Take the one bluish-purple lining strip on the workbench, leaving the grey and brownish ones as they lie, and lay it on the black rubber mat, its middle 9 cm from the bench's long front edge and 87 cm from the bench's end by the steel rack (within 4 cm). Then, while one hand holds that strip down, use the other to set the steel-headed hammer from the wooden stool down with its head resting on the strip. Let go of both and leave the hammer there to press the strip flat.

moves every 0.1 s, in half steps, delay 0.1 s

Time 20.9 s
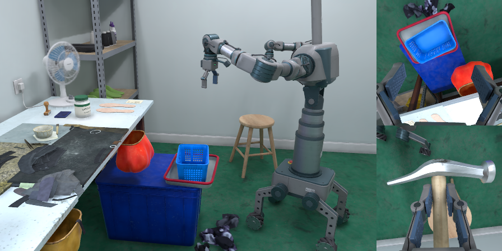C520 R640629834493594466402500521021e725581852 L530605655500600500446500416096e585574606

B459557516
B460556515
B462554514
B464551514
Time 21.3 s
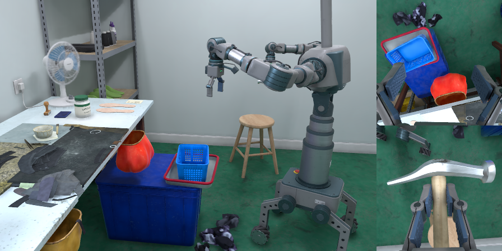C520 R635629801494594466401500517021e720581823 L534605617500600500450500413096e592573571

B466547513
B468543512
B472539511
B476535510
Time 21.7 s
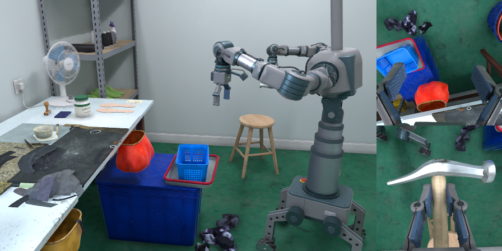C520 R633629774496594466401500513021e717581799 L540605587500600500454500411096e599573542

B480529508
B483523506
B488517505
B492511503
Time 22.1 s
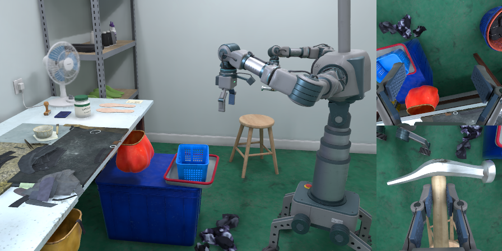C520 R632629758496594466401500511021e715581783 L543605569500600500456500410096e603573524

hold
B501504502
B505510505
B507519507
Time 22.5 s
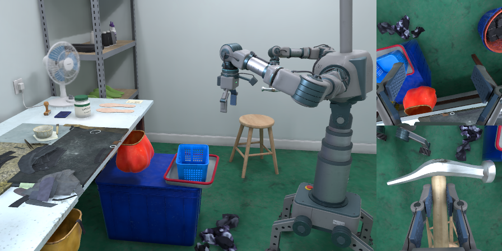C520 R632630756496594466401500510021e715581780 L544605566500600499456499410096e604573519

R497490488500500500500 B510528511
B513536515
B516542518
B518547520
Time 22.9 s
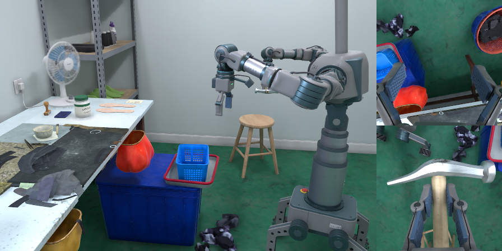C520 R617630744498594465400500506021e701581772 L537605551500600499460499408096e600574508

B519552522
B520556524
B522560526
R502494499 B523563528
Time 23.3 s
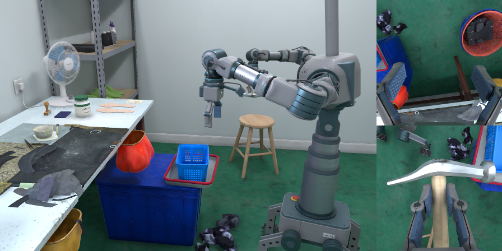C520 R592629720500594465400500499021e674581756 L525605522500600500467500406096e592574486

B523565529
B524566529
B524565528
B523564527
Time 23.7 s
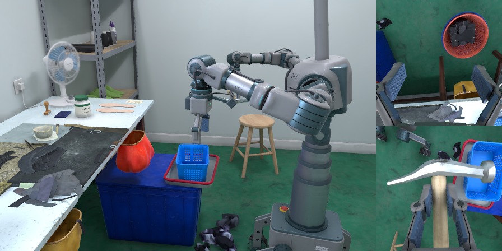C520 R563629690503594466400500491021e643581733 L514605487500600500475500403096e584574457

B522561526
B521557525
B519553524
B517548521
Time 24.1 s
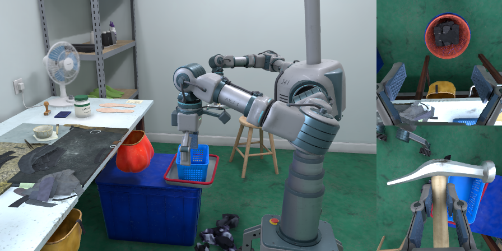C520 R540629660506594466401500483021e616581709 L506605453500600500482500402096e578574429

B515542518
B513535515
B511527512
B508519509
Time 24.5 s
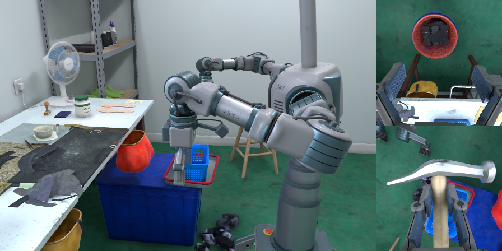C520 R525629639508594467402500478021e598581691 L503606431500600500488500401096e576573409

B504511505
B502504502
B507501500
B517500500
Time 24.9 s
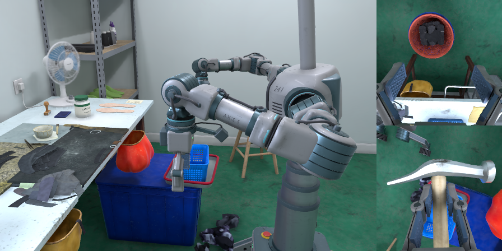C520 R522629634508594467403500476021e592581685 L502605426500600500489500401096e575573403

B528500500
B539501500
B548501500
B554501499
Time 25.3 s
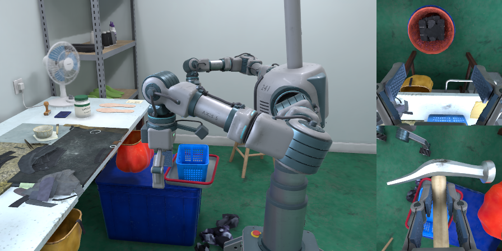C520 R508629636508594466403500477021e580581686 L488605428500600500489500401096e564573404

B560501499
B564501500
B566500500
B566500500
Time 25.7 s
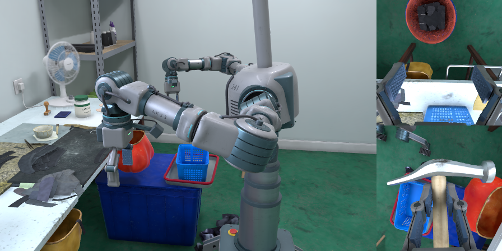C520 R482629639508594467403500477021e555581689 L462605430500600500489500401096e538573407

B565501500
B561501500
B555501500
B548501500
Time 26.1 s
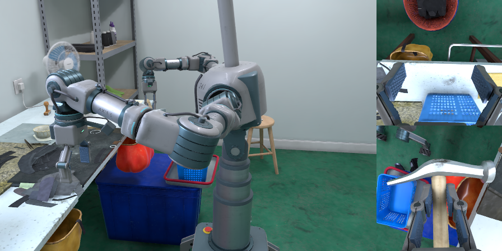C520 R454629642508594466403500477021e527581692 L434605434500600500489500401096e510573410

B540501500
B530500500
B519500500
hold
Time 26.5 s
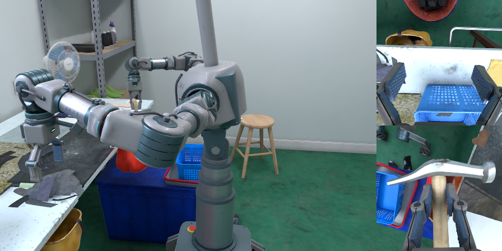C520 R438629643508594466403500477021e509581694 L418605435500600500489500401096e493574411

hold
hold
hold
hold
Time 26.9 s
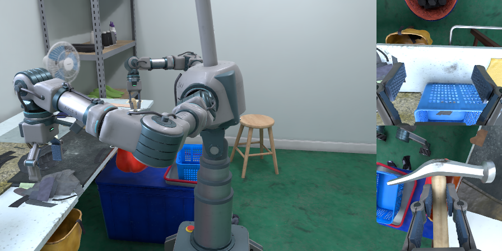C520 R438629643508594466403500477021e508581694 L418605435500600500489500401096e491574412

hold
hold
L479520539507520502496e477486508
L455544578513540503491e451480517
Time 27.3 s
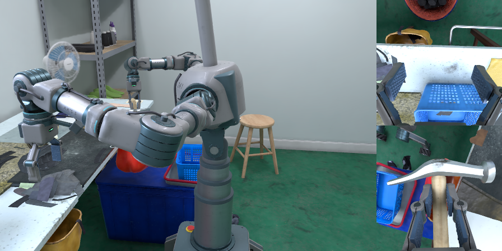C520 R438629643508594466403500477021e507581694 L417606436500600500487500401096e491573412

L445552594515548502500
L445552594516548506495
L446550593516548506500
L448550593518548505495
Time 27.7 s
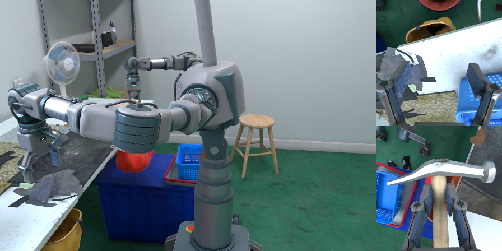C520 R438629643508594467403500477021e507581694 L405618456500599511454510412083e480569416

L446550593518548505500
L446550593518548505495
L446550593517548508500e421500559
L446550593517546508496
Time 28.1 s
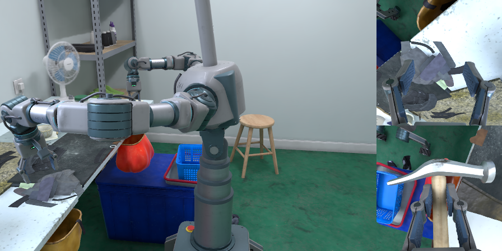C520 R438629644508594467403500477021e508581694 L393629476505597522425518436074e463567426

L446550593518546505500
L451548586516544506500
L469530554510528506500
L493508519505510503500
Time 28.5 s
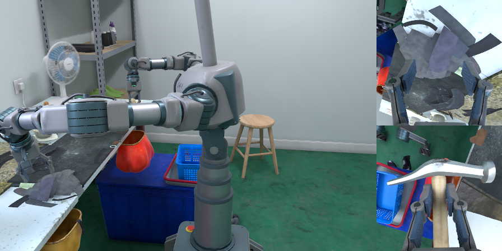C520 R438629644508594466403500477021e508581694 L381641494511595530408521466070e447571440

hold
L503496497
L500502500501502502494
L497524513501514502500
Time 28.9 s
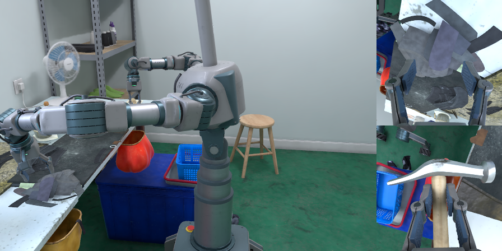C520 R438629644508594466403500477021e508581694 L381641495510594531408521468070e445572442

L496546524501524502491e471522537
L497554528500526500500e468524544
L500548525501522502500
L503538518501512502500
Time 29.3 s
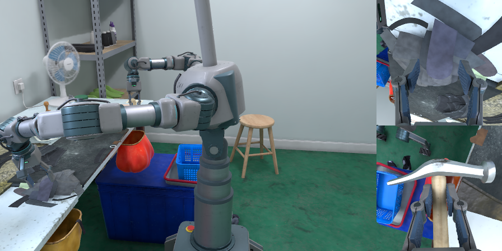C520 R438629644508594466403500477021e508581694 L379651500515594529404521484059e440576448

L505528509
L506526507
L506524507
L505514503
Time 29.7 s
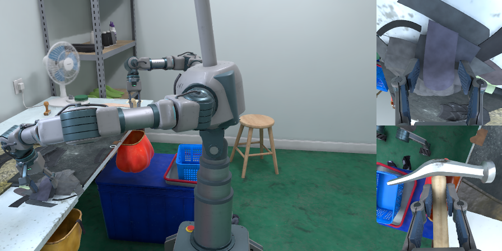C520 R438629644508594466403500477021e508581694 L380658503516594529403520487059e438580450

hold
hold
hold
L505502497499500498483
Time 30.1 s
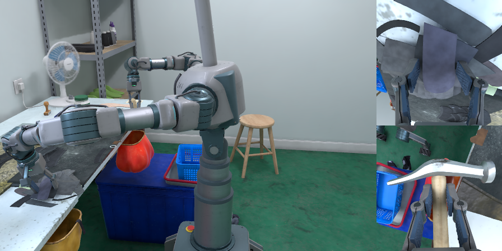C520 R438629644508594466403500477021e508581694 L380659503515595529403519487059e438581451

L508500498499500498468
L508498498
hold
L505500497
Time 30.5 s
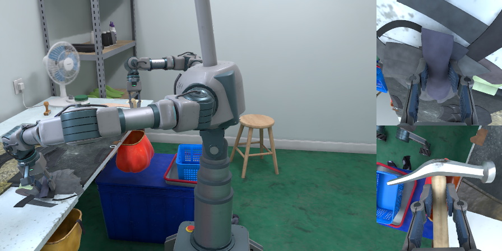C520 R438629644508594466403500477021e508581694 L381658503515595528403519487029e438580450

L503500497
L501498498
L501494496
L499474490
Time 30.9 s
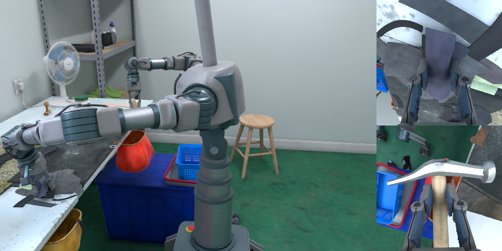C520 R438629644508594466403500477021e508581694 L381658503515595529403520487029e439580450

L495454483
L495442481e502476499
L495444483e501478502
L497466490e499490504
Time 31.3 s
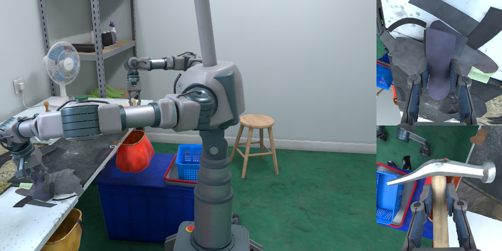C520 R438629644508594466403500477021e508581694 L379649500515595529403520487029e440577449

L501488496e496498507
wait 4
L503496497
hold
L503496497
